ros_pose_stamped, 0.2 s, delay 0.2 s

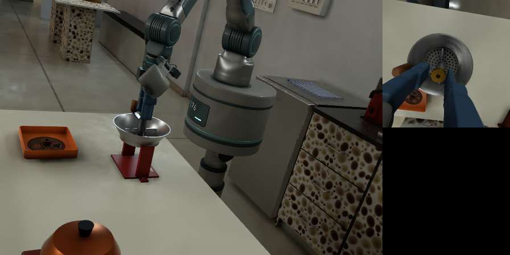R 532 281 180, 0 0 -100, 20 98 0, 37. Camera 1035 1236 580, -54 -77 -35, -84 49 22
pose: {position: {x: 0.5317, y: 0.2808, z: 0.1801}, orientation: {x: 0.101, y: 0.995, z: -0.002, w: 0.001}}
gripper: {position: 0.0370}

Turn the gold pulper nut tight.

pose: {position: {x: 0.5167, y: 0.2763, z: 0.1807}, orientation: {x: -0.363, y: 0.932, z: -0.002, w: 0.001}}
